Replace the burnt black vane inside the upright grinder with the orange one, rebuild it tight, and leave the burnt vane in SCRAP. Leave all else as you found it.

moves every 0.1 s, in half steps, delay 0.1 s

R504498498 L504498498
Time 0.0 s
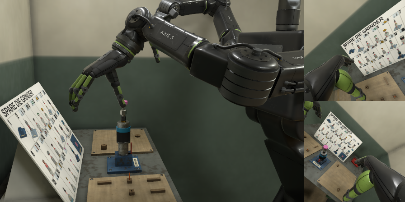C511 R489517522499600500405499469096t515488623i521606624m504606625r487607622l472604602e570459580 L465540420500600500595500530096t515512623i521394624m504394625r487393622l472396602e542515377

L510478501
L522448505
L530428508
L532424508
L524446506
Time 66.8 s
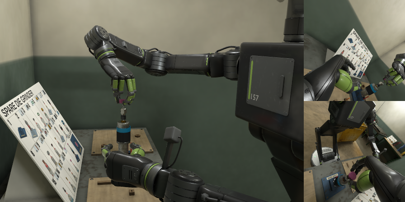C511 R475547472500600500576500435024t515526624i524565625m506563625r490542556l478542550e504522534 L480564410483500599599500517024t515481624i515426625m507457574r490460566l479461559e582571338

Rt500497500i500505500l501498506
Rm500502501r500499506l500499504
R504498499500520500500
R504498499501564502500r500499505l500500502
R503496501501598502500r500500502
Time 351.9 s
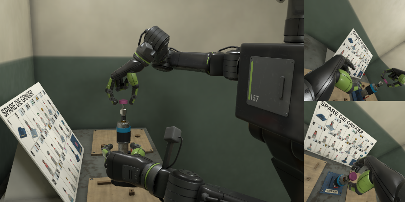C511 R475547472500600500400500507037t515521624i524573625m506573625r490540563l479539557e510518544 L480564410483500599599500517024t515481624i515426625m507457574r490460566l479461559e582571338

R503494503498400501500r500500502l500500502
R503494501497398499500e546502546
R502496499498400501500r500500501
R501496497498402501500r500500501
R499494498497402499500
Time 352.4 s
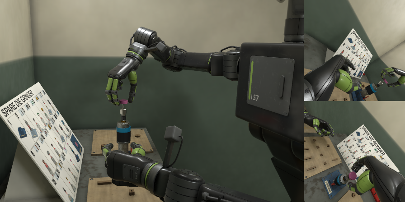C511 R475546472500600501430501428038t515520624i524573625m507573626r490540565l479540559e522519556 L480564410483500599599500517024t515481624i515426625m507457574r490460566l479461559e582571338

R502494499497400499500
R502496499496396501500e459504462
R504496499498394501500
R504494499498392501500
R503496497500390500500
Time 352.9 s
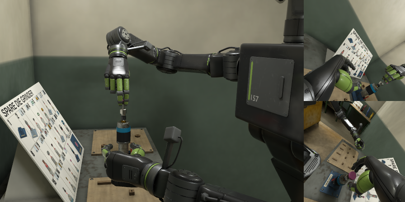C511 R475546472500600500520500402038t515520624i524573625m507573626r490540566l479540559e514521548 L480564410483500599599500517024t515481624i515426625m507457574r490460566l479461559e582571338

R502496499500402500500
R502496499500444500500
hold
hold
Rt500504501i500496501m500494500
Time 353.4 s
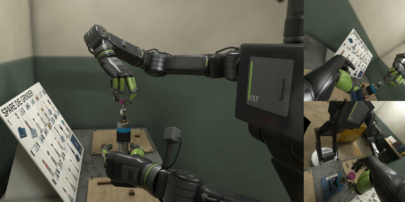C511 R475545472500600499576499435038t515520624i524573625m507573626r490540566l479540559e503523534 L480564410483500599599500517024t515481624i515426625m507457574r490460566l479461559e582571337

hold
Rt500504500i500495500m500494500
Rt500505500i500493500m500494500
Rt500505500i500493500m500494500
Rt500504500i500494500m500494500
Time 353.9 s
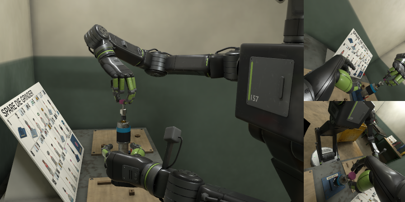C511 R475545472500600499576500435026t515525624i524567626m507566626r490540566l479540559e503523534 L480564410483500599599500517024t515481624i515426625m507457574r490460566l479461559e582571337

Rt500501499i500497499m500499499
Rt501509497i499495498m500496498r500500499
Rt502517495i499492497m499493496r500500497l500500497
Rt502522494i498490497m499491496l501500497
R504496499t502520494r500500497
